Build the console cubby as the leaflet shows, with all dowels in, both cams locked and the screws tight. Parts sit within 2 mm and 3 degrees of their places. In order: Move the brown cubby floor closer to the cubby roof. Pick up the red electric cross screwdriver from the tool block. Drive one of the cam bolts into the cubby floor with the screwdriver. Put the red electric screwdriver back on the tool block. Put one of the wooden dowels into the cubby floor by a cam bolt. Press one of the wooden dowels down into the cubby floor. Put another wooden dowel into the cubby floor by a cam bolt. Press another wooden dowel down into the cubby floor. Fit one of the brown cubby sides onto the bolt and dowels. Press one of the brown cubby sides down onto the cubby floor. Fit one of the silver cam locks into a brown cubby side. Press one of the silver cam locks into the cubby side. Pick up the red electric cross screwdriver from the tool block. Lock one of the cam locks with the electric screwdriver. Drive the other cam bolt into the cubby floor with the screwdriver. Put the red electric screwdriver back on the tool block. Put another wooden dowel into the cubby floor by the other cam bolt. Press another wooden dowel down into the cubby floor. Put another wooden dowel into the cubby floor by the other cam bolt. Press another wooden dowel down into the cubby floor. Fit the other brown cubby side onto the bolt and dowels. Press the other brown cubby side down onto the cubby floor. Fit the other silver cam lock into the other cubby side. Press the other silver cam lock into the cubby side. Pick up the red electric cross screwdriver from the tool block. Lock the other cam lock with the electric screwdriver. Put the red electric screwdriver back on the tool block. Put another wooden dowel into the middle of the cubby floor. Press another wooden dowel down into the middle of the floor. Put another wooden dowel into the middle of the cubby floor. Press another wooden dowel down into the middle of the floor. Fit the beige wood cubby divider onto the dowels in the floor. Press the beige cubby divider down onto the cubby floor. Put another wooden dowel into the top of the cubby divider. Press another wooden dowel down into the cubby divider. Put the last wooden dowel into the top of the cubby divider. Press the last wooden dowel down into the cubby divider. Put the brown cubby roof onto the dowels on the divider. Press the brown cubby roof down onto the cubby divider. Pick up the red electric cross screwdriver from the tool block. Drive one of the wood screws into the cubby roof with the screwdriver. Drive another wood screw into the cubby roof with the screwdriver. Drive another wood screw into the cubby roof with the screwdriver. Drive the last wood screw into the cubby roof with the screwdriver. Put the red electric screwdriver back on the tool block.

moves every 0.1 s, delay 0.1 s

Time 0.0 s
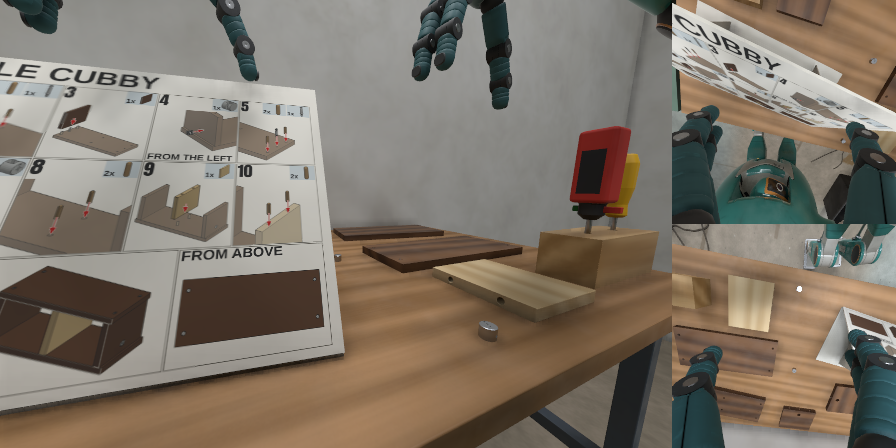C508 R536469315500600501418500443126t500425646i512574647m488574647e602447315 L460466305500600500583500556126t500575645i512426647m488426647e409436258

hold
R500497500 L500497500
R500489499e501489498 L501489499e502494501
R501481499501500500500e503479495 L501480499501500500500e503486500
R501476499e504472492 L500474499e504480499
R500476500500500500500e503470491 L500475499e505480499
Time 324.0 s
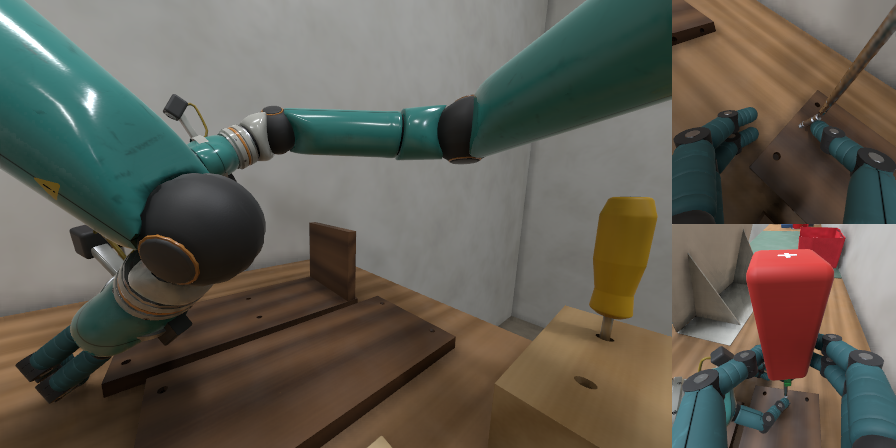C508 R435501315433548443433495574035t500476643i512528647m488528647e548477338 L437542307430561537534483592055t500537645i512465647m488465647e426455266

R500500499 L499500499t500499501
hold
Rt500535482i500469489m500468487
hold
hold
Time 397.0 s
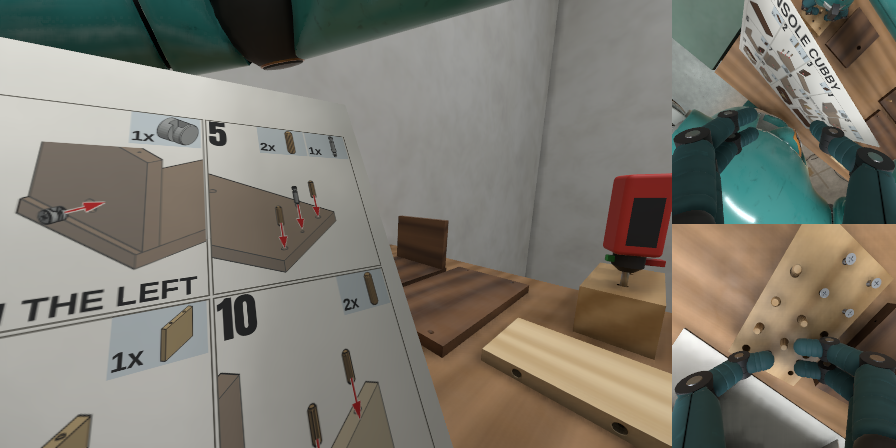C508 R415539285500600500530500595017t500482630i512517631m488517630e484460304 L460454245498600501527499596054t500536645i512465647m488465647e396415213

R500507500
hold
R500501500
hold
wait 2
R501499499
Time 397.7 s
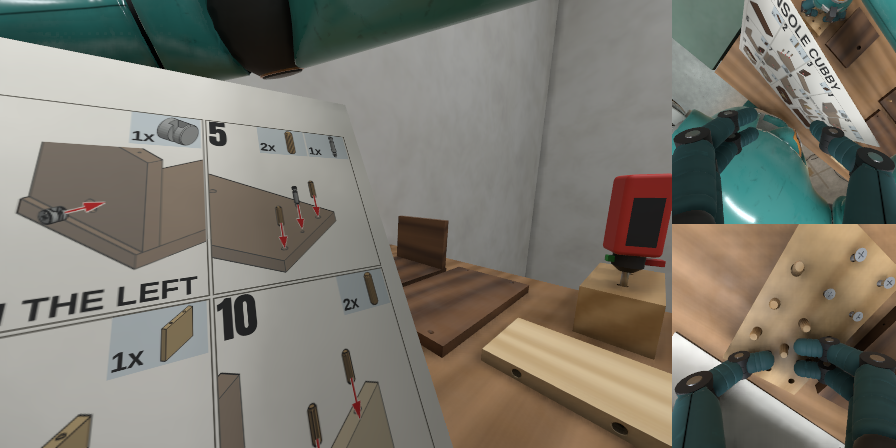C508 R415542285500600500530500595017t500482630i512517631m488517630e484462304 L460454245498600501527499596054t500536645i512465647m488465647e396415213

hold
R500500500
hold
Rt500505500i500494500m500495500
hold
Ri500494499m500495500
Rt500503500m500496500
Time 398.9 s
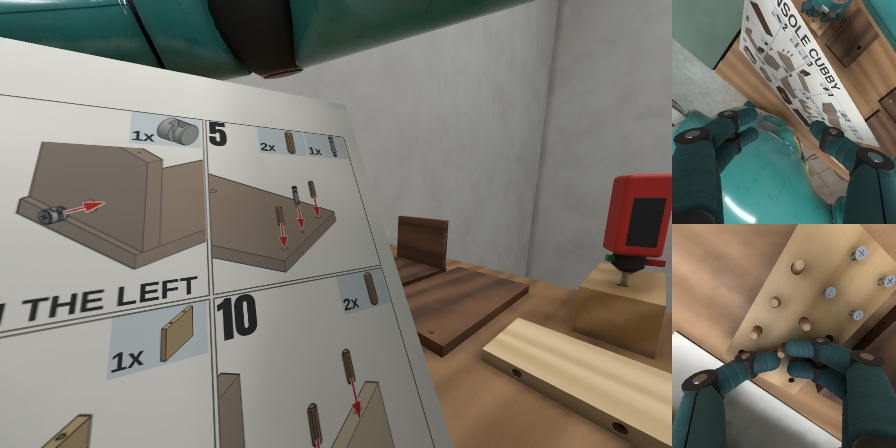C508 R415542285500600500530500595004t500488628i512509630m488510630e484462304 L460455245498600501527499596054t500536645i512465647m488465647e396415213

Rt500504498i500497498
R500497500t500504498i500496498m500497499
R500493500
R500490500t500501500i500496499
R500488500t500499501i500499500m500501501
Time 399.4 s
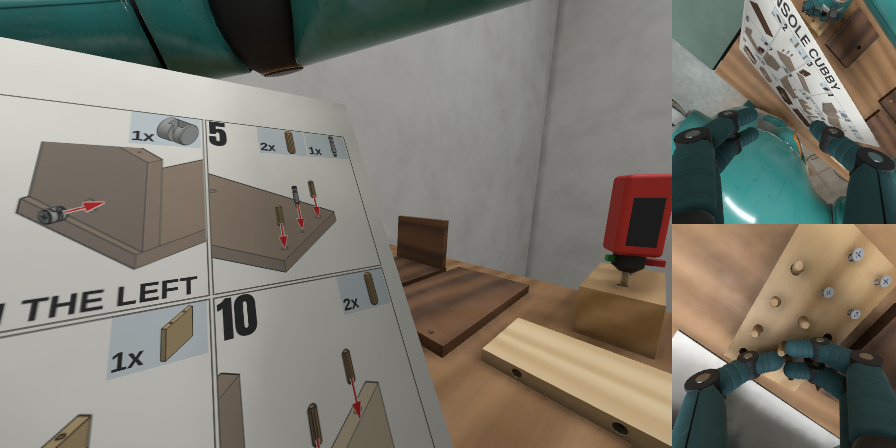C508 R415540285499600500530500595000t500491627i512508630m488506629e484461304 L460455245498600501527499596054t500536645i512465647m488465647e396415213

R500486500t500499501m500501501e501489499
R500485500t500498502i500503502m500504502
R500488500i500503501m500503501
R500495500
hold
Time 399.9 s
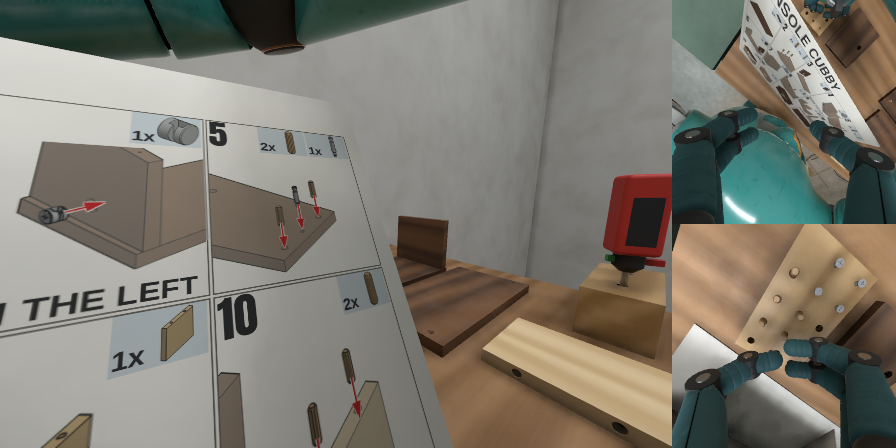C508 R415533285499600500530500595001t500490629i512509631m488509630e485456304 L460454245498600501527499596054t500536645i512465647m488465647e396415213

hold
hold
hold
hold
hold
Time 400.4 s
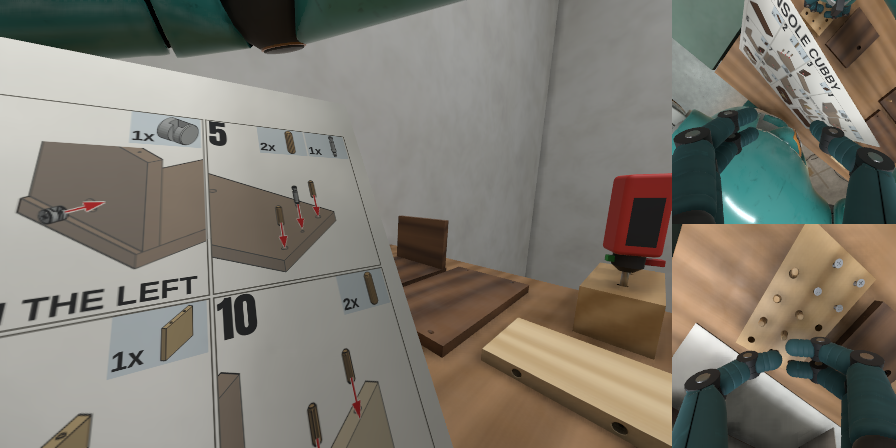C508 R415533285499600500530500595002t500490629i512510630m488509630e485456304 L460454245498600501527499596054t500536645i512465647m488465647e396415213

Rt500492500i500508500m500508500
Rt500484501i500515500m500515500
Rm500514500
hold
hold
Rt500499499
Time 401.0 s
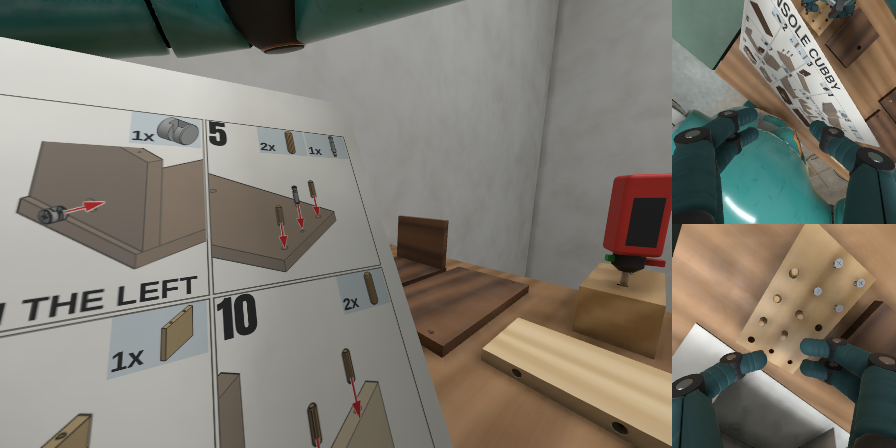C508 R415533285499600500530500595031t500475630i512523631m488524630e485456304 L460454245498600501527499596054t500536645i512465647m488465647e396415213

Rt500500499
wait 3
R500496500500503500500t500505500i500495500m500495500
R500491500500506500500
R499481500500511500500t500505500i500495500m500495500
R499476500500516500500i500495500m500495500
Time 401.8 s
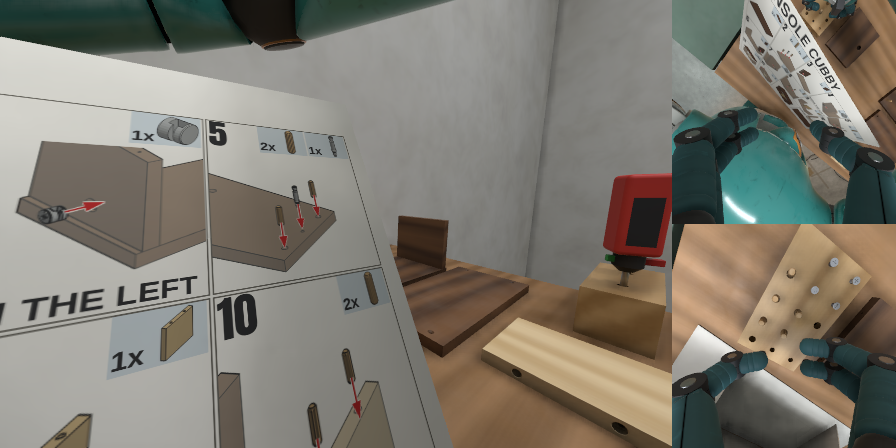C508 R415531285499600500534500594027t500477629i512521631m488522630e485455304 L460454245498600501527499596054t500536645i512465647m488465647e396415213

R499491500500515500500t500502500
R500512500500511500500t500502500i500498500
R500519500t500499500
R500514500t500502499i500497499m500498499
R500507500500500500500t500500499i500499500m500499500
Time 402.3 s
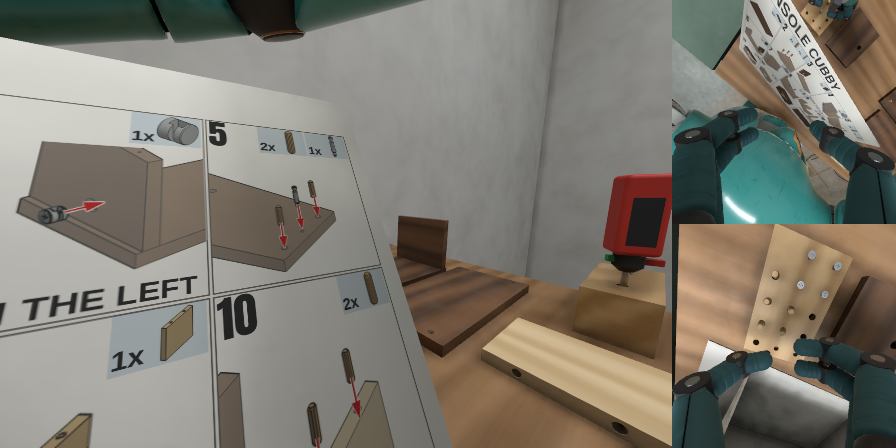C508 R415530285500600500554500584019t500480629i512517631m488517630e485454304 L460455245498600501527499596054t500536645i512465647m488465647e396415213

Rt500503499i500498499m500498499
Rt500501501i500501501m500501501
Rt500501501
R500501500
R500504499i500501500e499498498
R500509499
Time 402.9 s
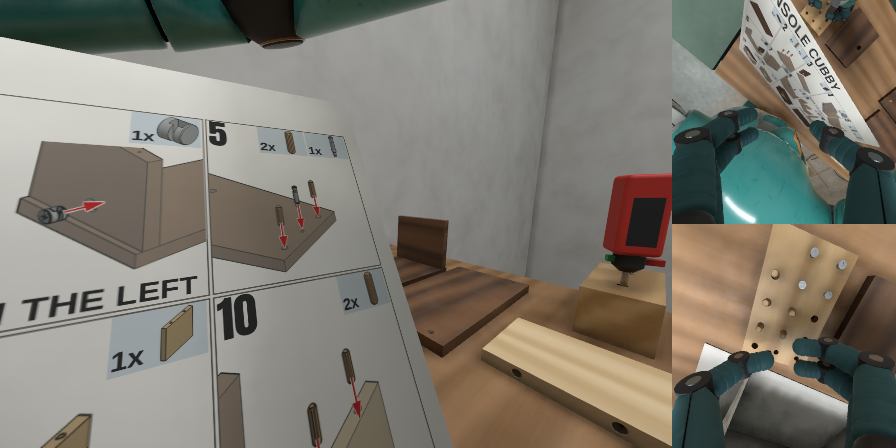C508 R415532285500600500554500584017t500482629i512516631m488517631e485455304 L460454245498600501527499596054t500536645i512465647m488465647e396415213

R501513499
R501515499
R501515499
R500513500
R500510500
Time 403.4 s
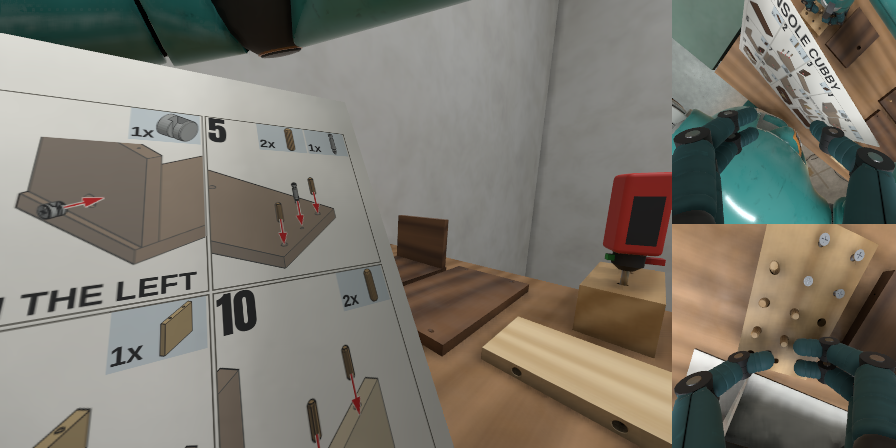C508 R415538284500600500554500584017t500482629i512517631m488517631e484458303 L460454245498600501527499596054t500536645i512465647m488465647e396415213

R500507500
hold
hold
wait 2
R499500500
hold
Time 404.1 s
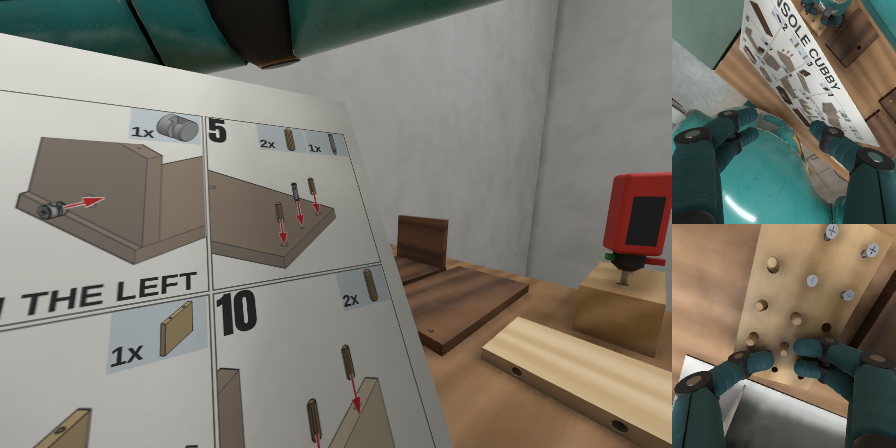C508 R415541285500600500554500584017t500482629i512517631m488517631e484460303 L460454245498600501527499596054t500536645i512465647m488465647e396415213

R500500500500500499500
Rt500504500i500496500m500495500
Rt500505500i500495500
Rt500505500i500495500m500494500
Rt500504500i500496500
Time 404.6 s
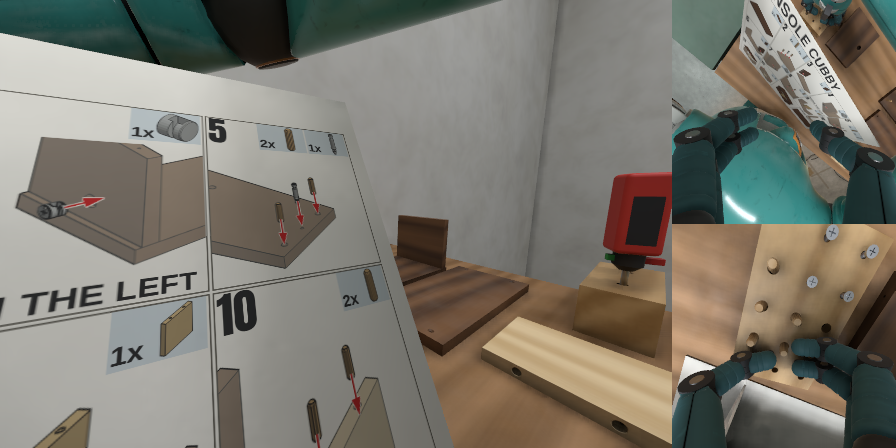C508 R415541285501600500554500584011t500485629i512514631m488514631e483460303 L460454245498600501527499596054t500536645i512465647m488465647e396415213

Rt500499499i500499499m500499499
Rt500501498i500497498m500497498
Rt500499500i500499500m500499500
Rt500502500i500498500m500498500
Rt500503499i500497499m500497499
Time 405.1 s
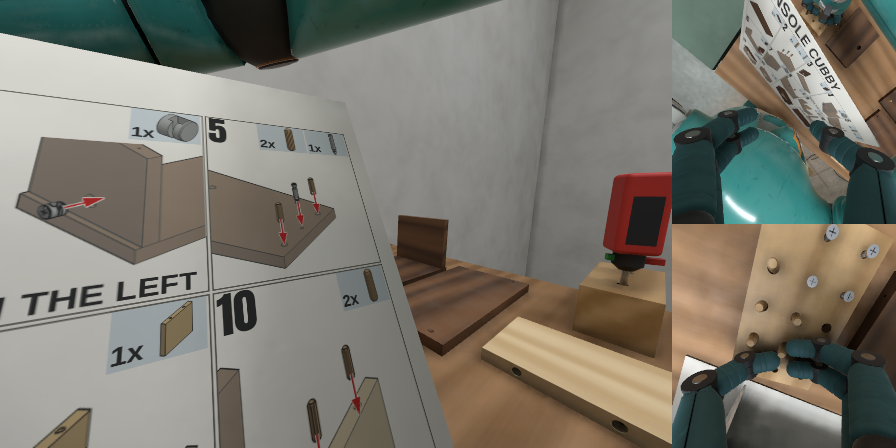C508 R415541285500600500554500584004t500488628i512510630m488509630e483460303 L460454245498600501527499596054t500536645i512465647m488465647e396415213

R500496500t500502501i500500501m500500501
R500491500t500501500i500499500m500499500
R500488500t500502499i500498499m500499499
R500487500t500500499i500498499m500499499
R500486500t500501500m500499500
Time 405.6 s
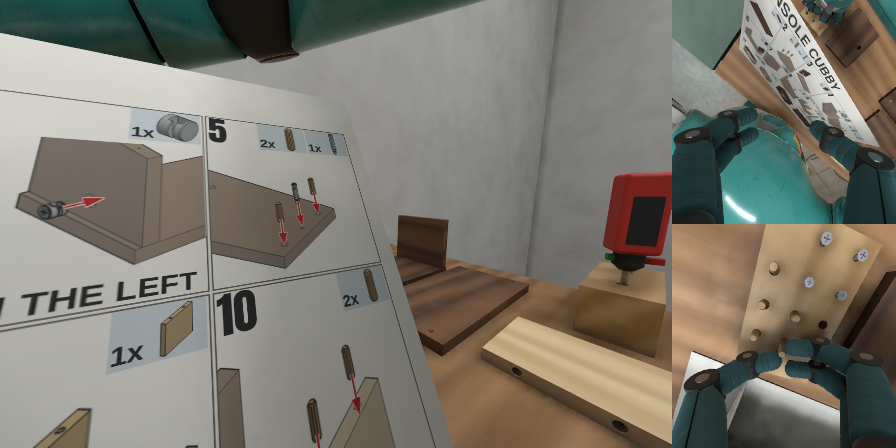C508 R415538285500600500554500584001t500490629i512509631m488508630e484458303 L460454245498600501527499596054t500536645i512465647m488465647e396415213

R500486500
R500491500
R500497500
Rt500499500
hold
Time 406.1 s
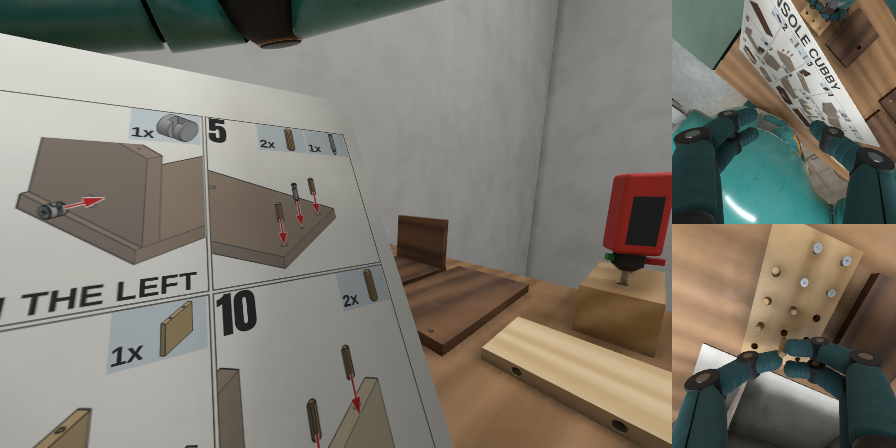C508 R415532285500600500554500584001t500490629i512509630m488507630e484455303 L460454245498600501527499596054t500536645i512465647m488465647e396415213

R500499501i500499500m500501500
R502495503500497500500
R507490508500493500500t500501500
R517488519500487500500e518488518
R527487530499482500500e528485527
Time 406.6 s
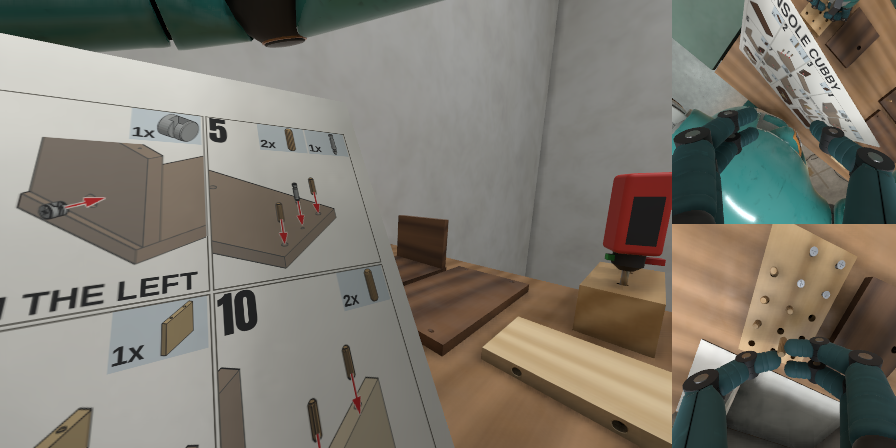C508 R417530286500600500549500587002t500489629i512509631m488507630e486454305 L460454245498600501527499596054t500536645i512465647m488465647e396415213

R534489539499478500500
R539494543500476499500
R540495545500475500500
R540497544499475500500e544498528
R540497545499475499500e543498523
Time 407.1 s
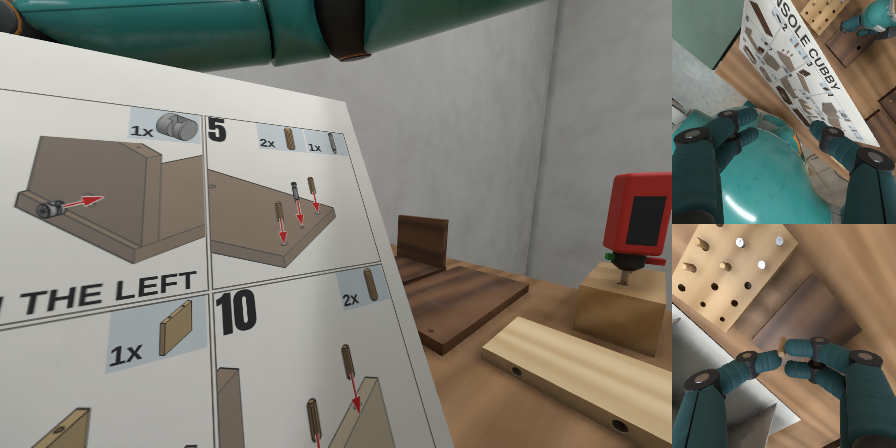C508 R435525307500600500510500599002t500489629i512509631m488508630e506449322 L460454245499600501527499596054t500536645i512465647m488465647e396415213

R540499545500475499500e543501520
R540501544500476499500e543502517
R540500544500476499500
R540500545500475500500
R540501545499475500500
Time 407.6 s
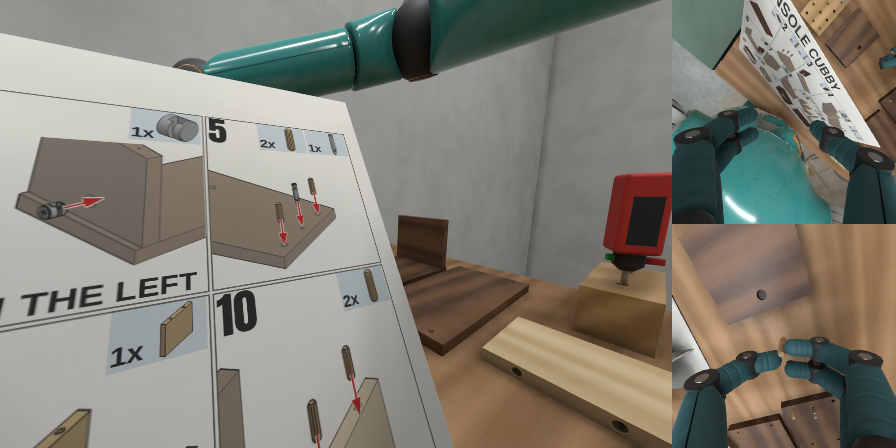C508 R458525331500600500464500593002t500489629i512509631m488508630e530450333 L460454245499600501527499596054t500536645i512465647m488465647e396415213

R540502545500475499500e536503506
R540503544500475499500e533502503
R540505544500475500500
R538508543500475500500
R531515534500479499500
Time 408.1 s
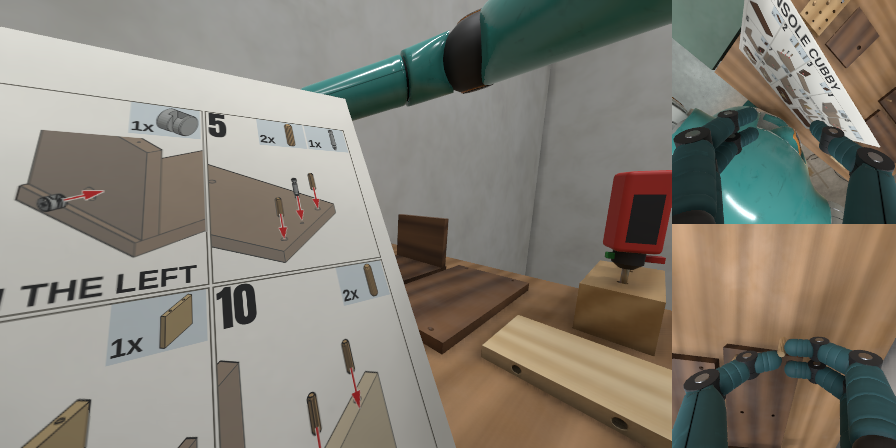C508 R480525356500600500426500567002t500489629i512509631m488508630e550453336 L460453245499600501527499596054t500536645i512465647m488465647e396415214

R521519523500484499500
R510519512500491500500
R503516504
R500509500
R500503499
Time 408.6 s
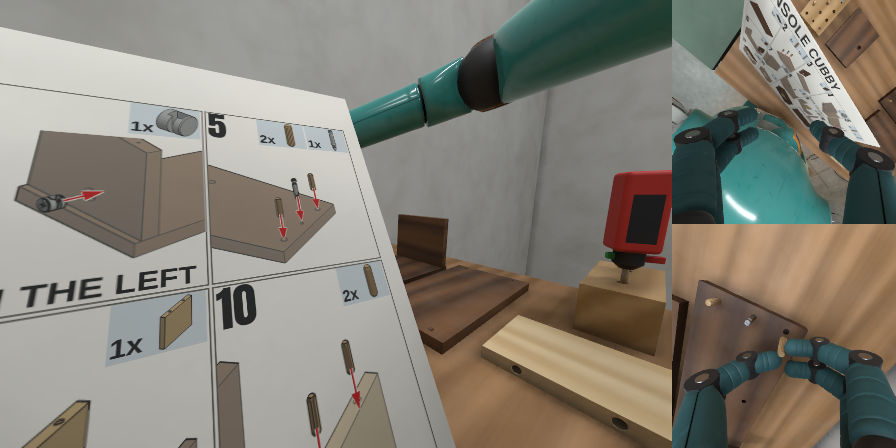C508 R490534367500600500412500547002t500489629i512509631m488508630e555458337 L460453245498600501527499596054t500536645i512465647m488465647e396415214

hold
R500500500
R500501500
R499505501500499498500
R498509502500499496500e489501500
R498510502501500497500
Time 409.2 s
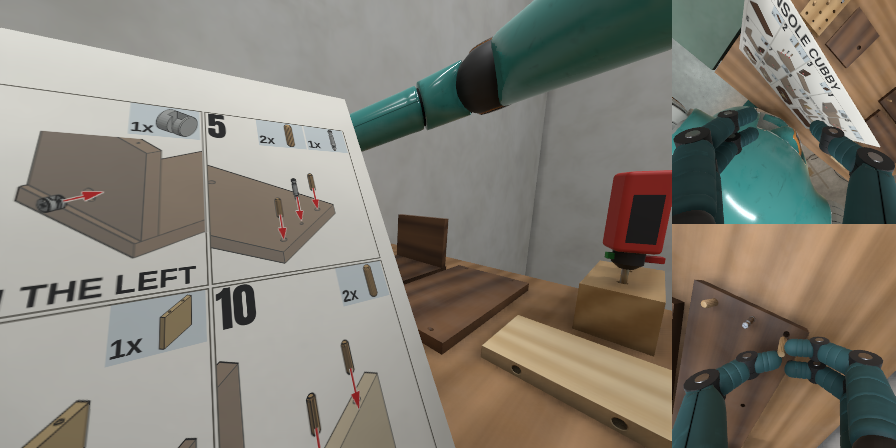C508 R490536367501600500412501547002t500489629i512509631m488508630e554459337 L460453245498600501527499596054t500536645i512465647m488465647e396415214

R498508502501500498500
R500508501500500499500
R500505501
R500504500
R500503499
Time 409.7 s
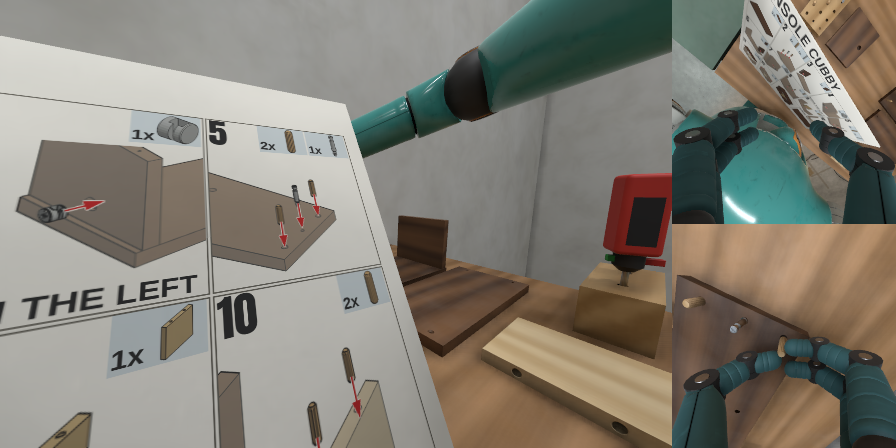C508 R490541368505600500412504547002t500489629i512509631m488508630e551462337 L460454245498600501527500596054t500536645i512465647m488465647e396415213

R500504500
R500505500
hold
hold
hold
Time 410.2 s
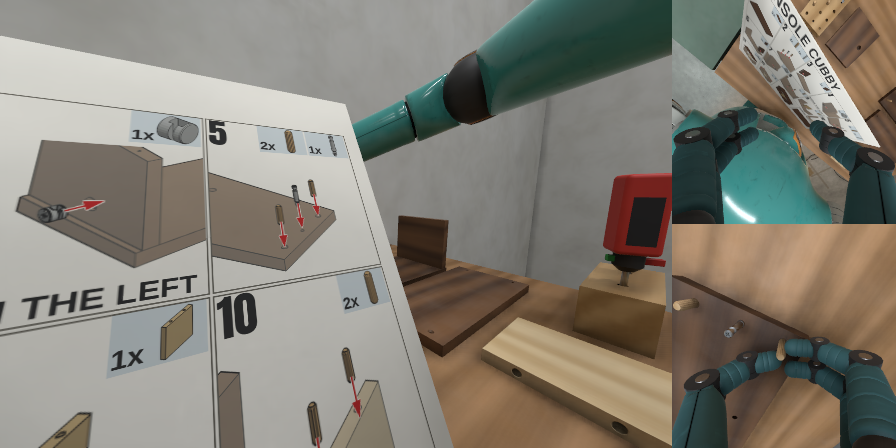C508 R489543368505600500412504547001t500489629i512509631m488508630e551463337 L460454245498600501527499596054t500536645i512465647m488465647e396415213

hold
Ri500499500
Rt500498500i500502500m500502500
Rt500497500i500503500m500503500
Rt500495500i500505500m500505500
Rt500495500i500506500m500507500
Rt500496500i500505500
hold
Rm500502501
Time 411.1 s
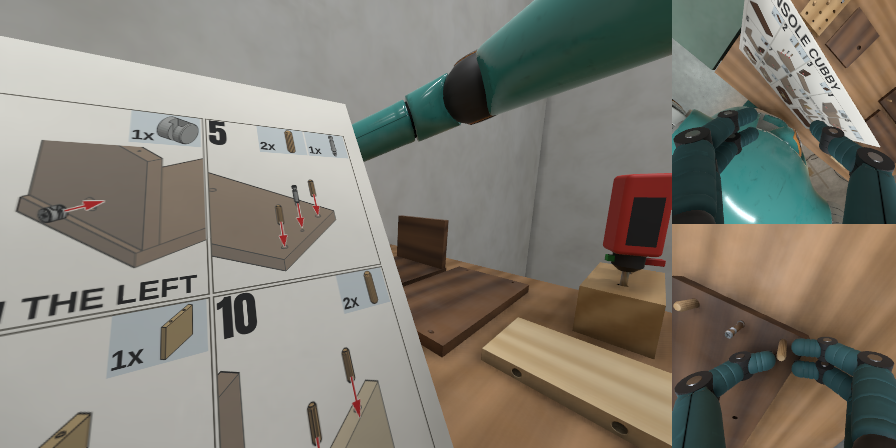C508 R489543368505600500412504547015t500483629i512516631m488515630e551463337 L460454245498600501527499596054t500536645i512465647m488465647e396415213

hold
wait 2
R500495500500500501500
R500490500500500502500
R500487500500500503500
R498487500500500503500
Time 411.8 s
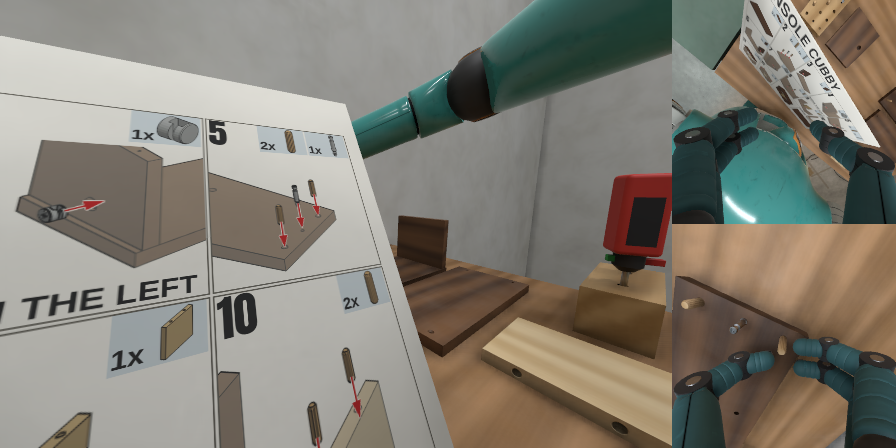C508 R489540368503600500412502547017t500482629i512516631m488516631e552462337 L460454245498600501527499596054t500536645i512465647m488465647e396415213

R492492500500500502500
R487498500
R489503500
R493505500
R498507501
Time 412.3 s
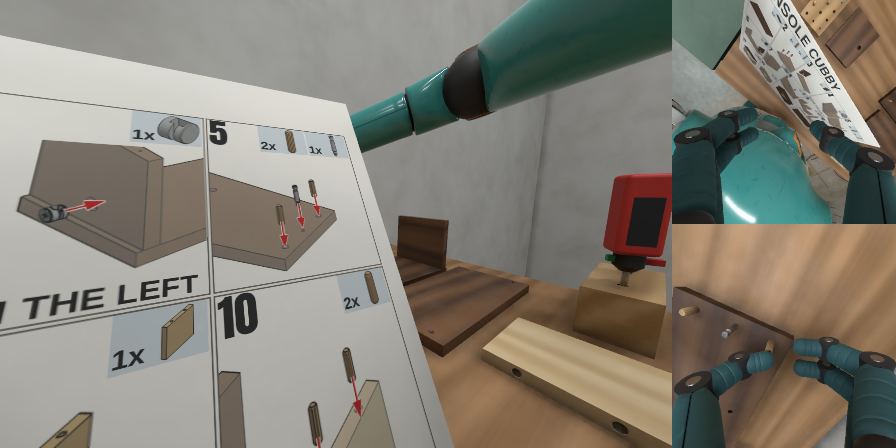C508 R485538368500600500412500547017t500482629i512516631m488516631e550461337 L460454245498600501527499596054t500536645i512465647m488465647e396415213

R499508500
R500509500t500500501
R500509500
R500510500
R499512500t500499503
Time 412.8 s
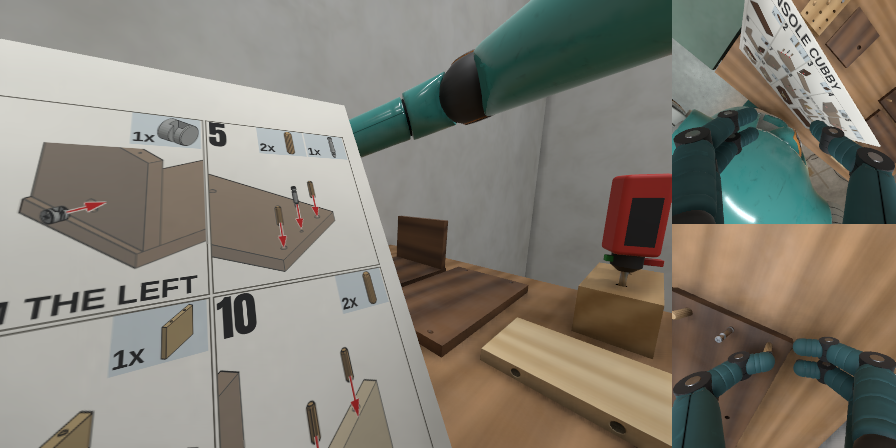C508 R485540368500600501412500547016t500483627i512516631m488516631e549463337 L460454245498600501527499596054t500536645i512465647m488465647e396415214

R499513500t500499504
R499513500e498502500
R500513500t500499505
R499514500t500499506
hold
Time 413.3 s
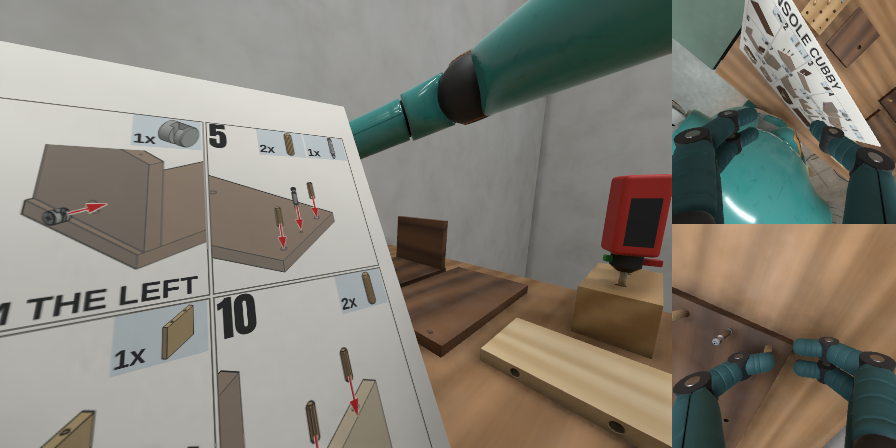C508 R485542368501600501412500547016t500483627i512516631m488516631e548463338 L460455245498600501527499596054t500536645i512465647m488465647e396415214

Rt500498507
Rt500498508
Rt500497508
hold
Rt500496509
L499500504t500504500i500496500m500495500
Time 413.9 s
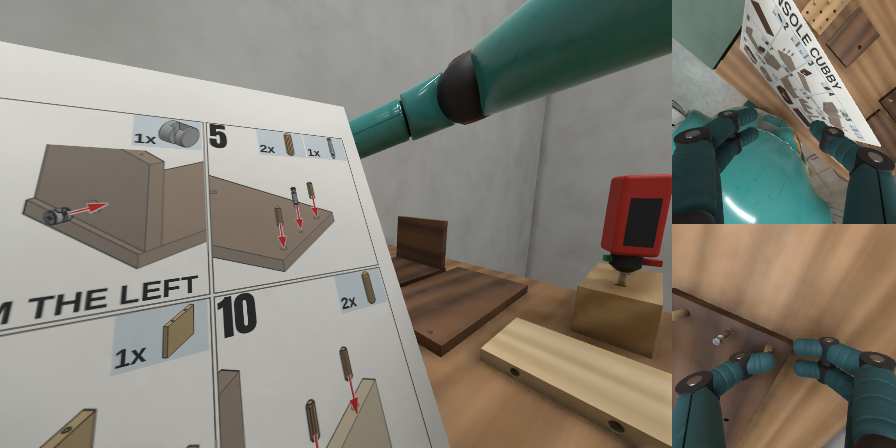C508 R485541368501600500412500547015t500484627i512516631m488516631e548463338 L460455245498600501527499596054t500536645i512465647m488465647e396415214

L500500509500496500500t500513500i500488500m500487500
R500514500t500495509 L501501518500492500500t500520500i500480500m500480500
L503502532500485500500t500522500i500475500m500475500
R500514500 L504504545500478499500t500526500i500474500m500474500
R500514500t500494508 L503507554500474499500t500517501i500483500m500484500
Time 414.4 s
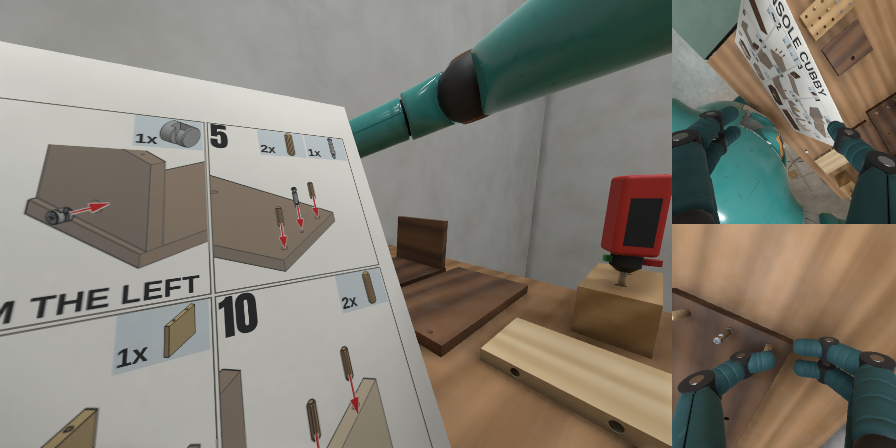C508 R485541368501600501412500547015t500484629i512516631m488516631e548462338 L462455255498600501510499599101t500559646i512441648m488441647e398415218

R500513500 L501510559500471499500i500490499m500490499
R500512500t500494507 L499514560501470500500t500505499
R500510500 L496518560501470500500t500503499e519502525
R500509500t500494506 L493521558501470500500
R501507500 L491523556502469500500
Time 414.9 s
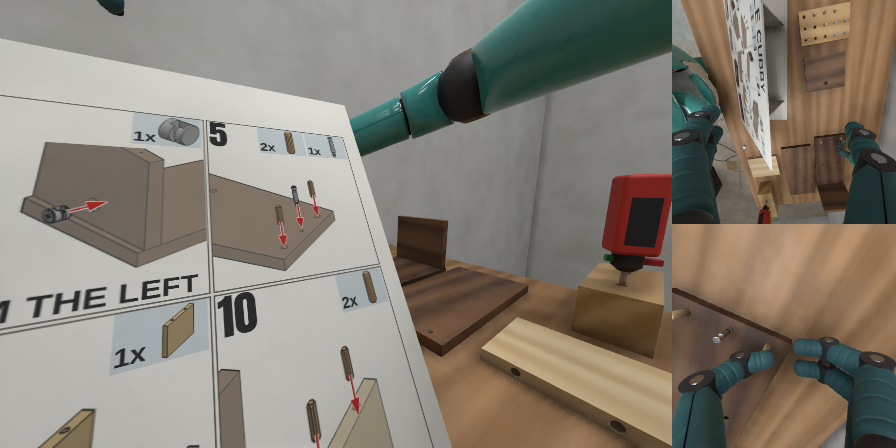C508 R484540368500600501412500547016t500483631i512516631m488516631e548462337 L462462286499600500456500590126t500575646i512426647m488426646e408415233

R501506500t500495505 L489526555502469499500
R501504500t500495504 L487529553501470499500
R502502499t500495503 L485531551501470500500
R502500499t500496502 L484533548501470500500
R502498500t500496501 L483537544501470499500
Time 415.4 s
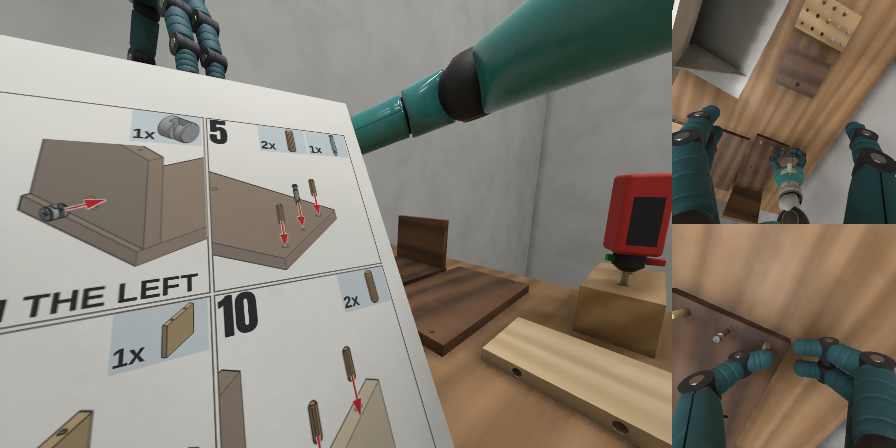C508 R484540368500600500411500546018t500481633i512516631m488516631e549462337 L455477314499600500414499551126t500575645i512426647m488426646e418423248

R501497500t500498500 L481542538501469500500
R500496500t500501498 L480548528501469500500
R500496500t500504497 L480553517501469500500
R500496499t500504497 L480555501501470500500
R500497499 L482554487501470500500e476510491
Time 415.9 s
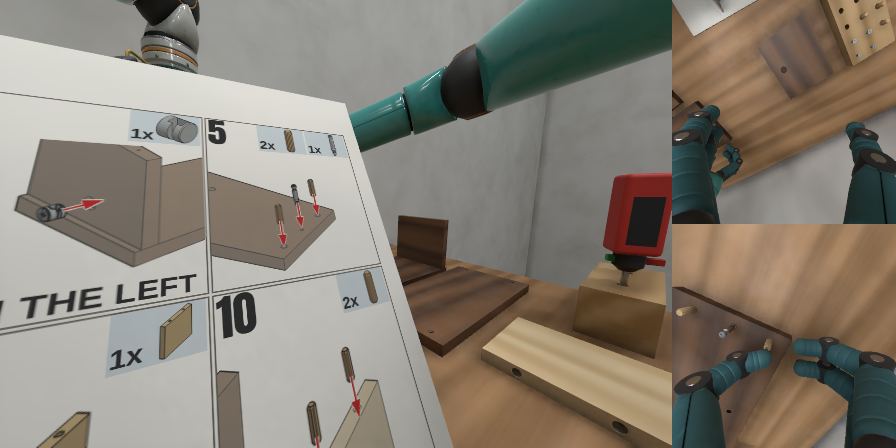C508 R485538368500600500412500547018t500481631i512516631m488516631e549461337 L445503329499600500400499495126t500575645i512426647m488426646e421437258

R500498500 L485550474501470499500e473503486
R500498500 L488546467500471499500e474501484
R500498500t500500499 L491538468500475499500e479500486
L494530475500481500500
R500500500 L497524486500490500500
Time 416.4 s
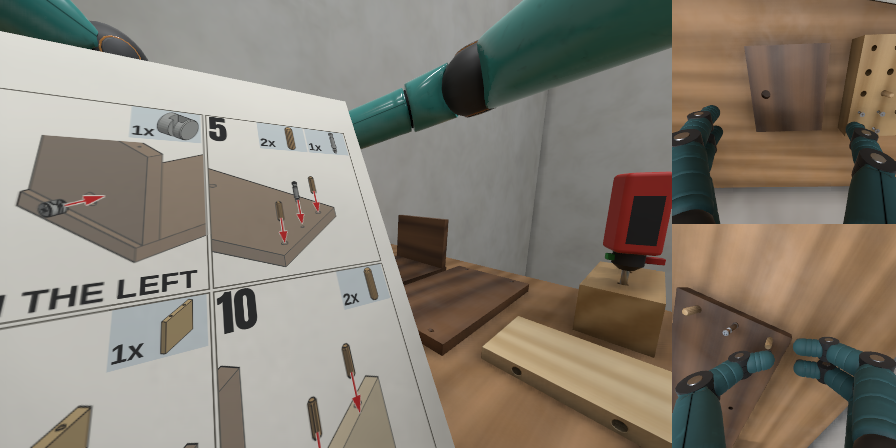C508 R485536368500600501412500547017t500482630i512516631m488516631e550460337 L438527315500600500416500446126t500575645i512426647m488426646e409440252

R500501500 L500518495
L500509499
L500503500
hold
hold
R500500500 L502506500
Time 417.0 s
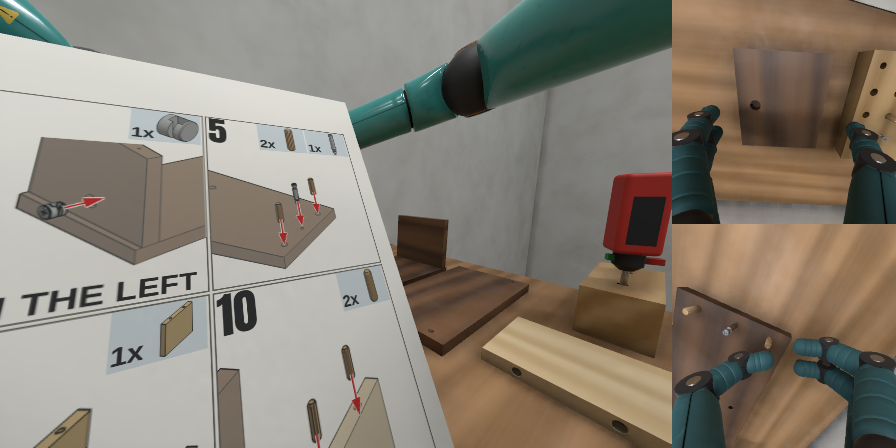C508 R485536368500600500412500547017t500482629i512516631m488516631e550460337 L438533312500600500418500442126t500575645i512426647m488426646e407442252

L503512500
L503517500
L502519500
L501519499
L500517500
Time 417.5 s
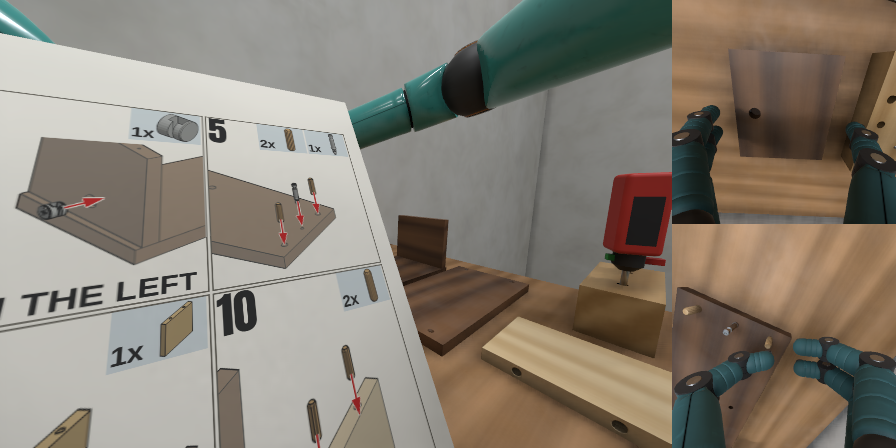C508 R484536368500600500412500547017t500482629i512516631m488516631e550460337 L439540312500600500418500442126t500575645i512426647m488426646e407445254

L500514500
L500512500
L500507500
hold
hold
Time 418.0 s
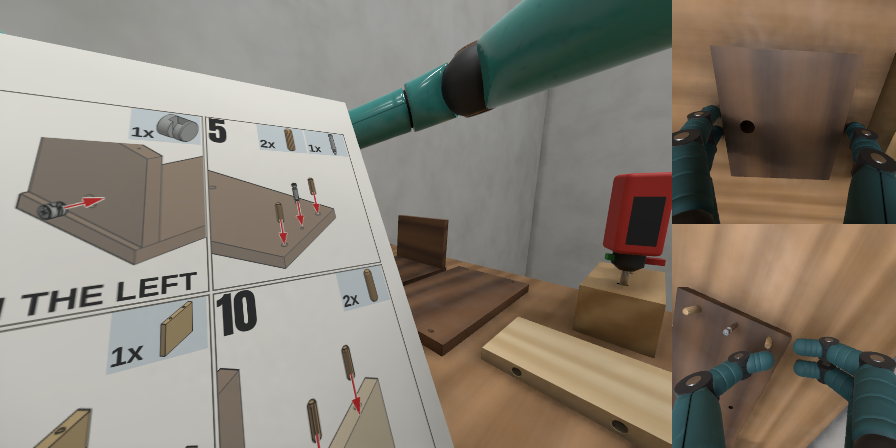C508 R485536368500600500412500547017t500482629i512516631m488516631e550460337 L439547312500600500418500442126t500575645i512426647m488426646e408449255

Lt500496500i500504500m500505500
Lt500495500
Lt500495500i500504500m500505500
Lt500496500i500504500m500505500
Lt500496500i500504500m500505500
Li500504500m500499500
Lt500500501i500499500m500501501
Lt500496502i500502501m500505502
Lt500492503i500505502m500508502
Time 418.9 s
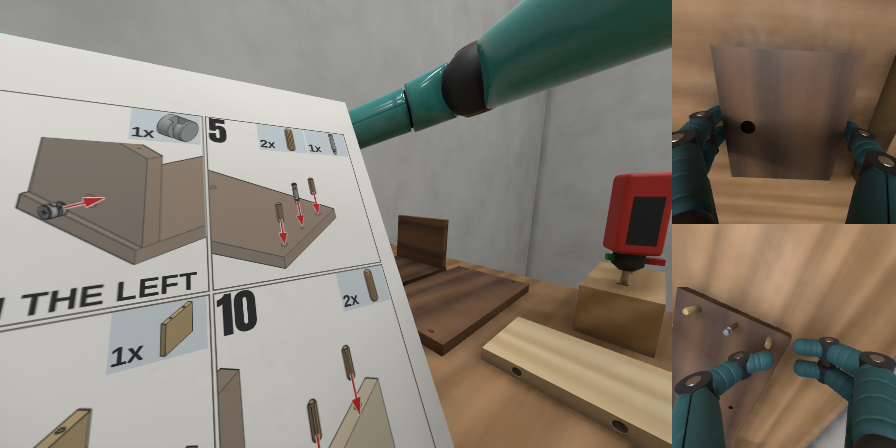C508 R485536368500600500412500547017t500482629i512516631m488516631e550460337 L439547312500600500418500442118t500569646i512433647m488434647e408449255

Lt500492502m500507501
Li500505501
Lt500490502i500507501m500508501
Lt500482502i500513502m500515502
L500499500t500476503i500518503m500519503
L500495500m500519503
L500490500t500475502i500519502m500521502
L501485500
L501482500
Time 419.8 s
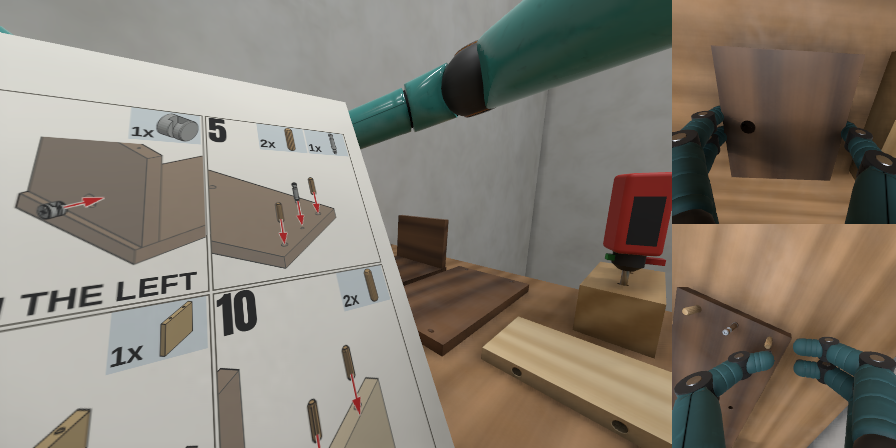C508 R485536368500600500412500547017t500482629i512516631m488516631e550460337 L439545312500600500418500442114t500566646i512435647m488435647e408448255

L500484500
L500489500
L500494500
L500497500
hold
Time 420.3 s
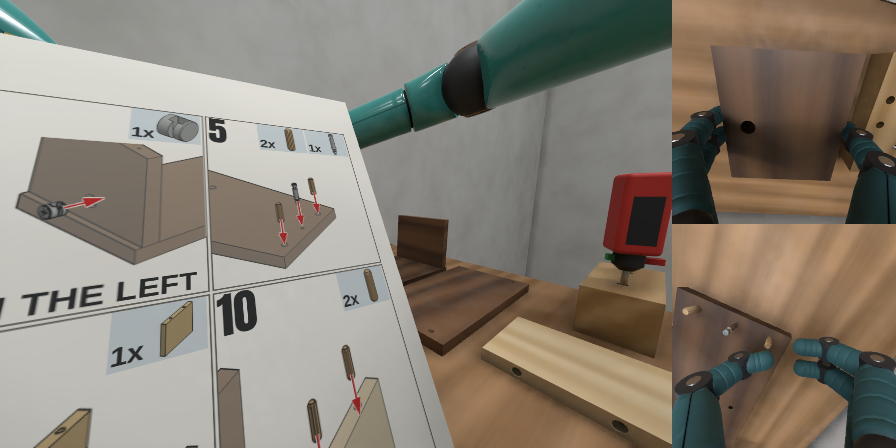C508 R485536368500600500412500547017t500482629i512516631m488516631e550460337 L439538312500600500418500442114t500566646i512435647m488435647e407444253

hold
R500499500 L500499500500503500500
R500498500499501500500 L502497500502507499500
R500496500499503501500 L504493500504514498500
R500495500499504501500 L506490501506520498500
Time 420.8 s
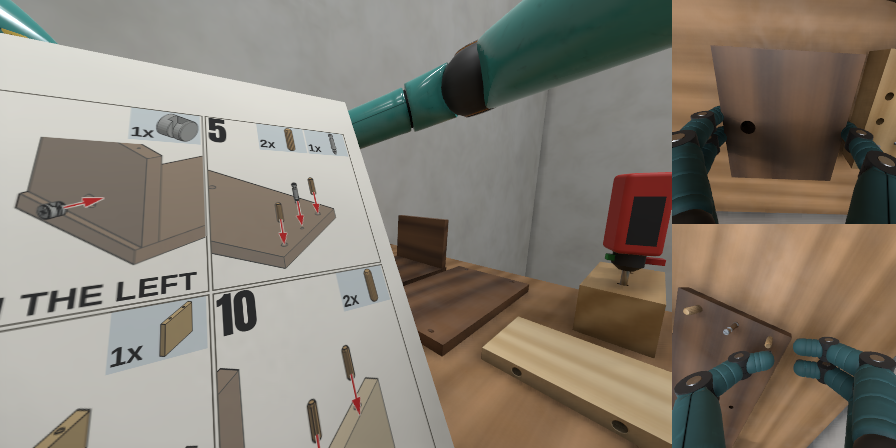C508 R485535368500600500412500547017t500482629i512516631m488516631e550460337 L440538312501600501416501446114t500566646i512435647m488435647e407444253

R500493500498504501500 L508488501507524499500
R500492500497505501500 L509486500508527499500
R500490501497507501500 L510485500509528500500
R501489501496508501500 L510485501509528500500
R501489500496508501500 L510484501509528501500
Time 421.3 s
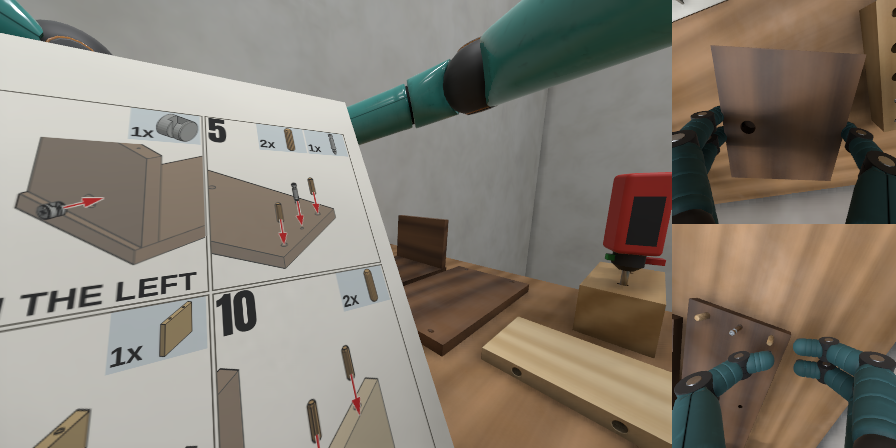C508 R484531368498600496417500555017t500482629i512516631m488516631e550459337 L444531313506599514401508490114t500566646i512435647m488435647e402442248

R500489500496508501500 L510485501510527502500e495492491
R500490500496507501500 L510485501511527503500e495492491
R500492501497506501500 L510485501511526503500
R500495500498505501500 L509486501510524504500
R501497500498504500500 L508489500509521504500
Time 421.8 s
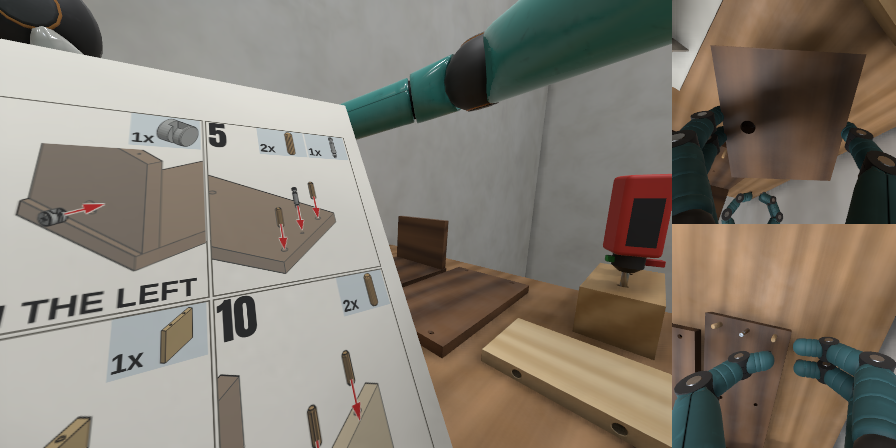C508 R484526368494599489425503566017t500482629i512516631m488516631e551458336 L450523314514595528409501542114t500566646i512435647m488435647e398439243

L506490500506515503500
R500498500499501500500 L503494500504509502500
hold
R499500500 L501499500
hold
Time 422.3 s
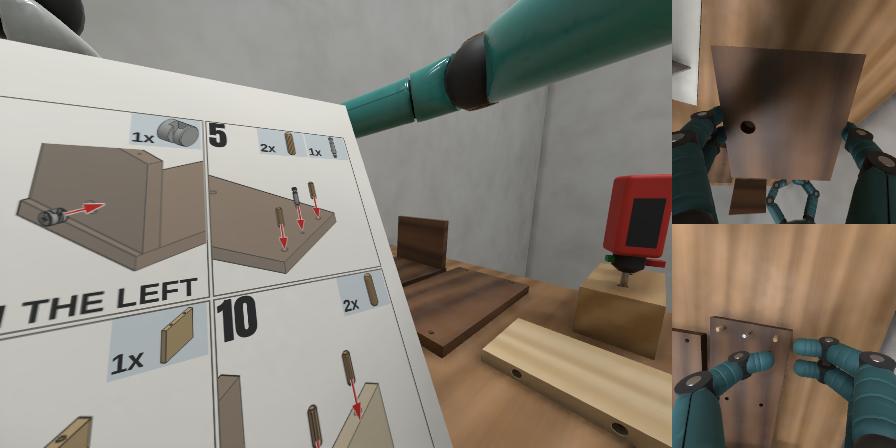C508 R485525368494599487428505569017t500482629i512516631m488516631e551458336 L453519314517592534423491563114t500566646i512435647m488435647e397439240

hold
hold
B500497500
B500493500
B500487500
B500482500
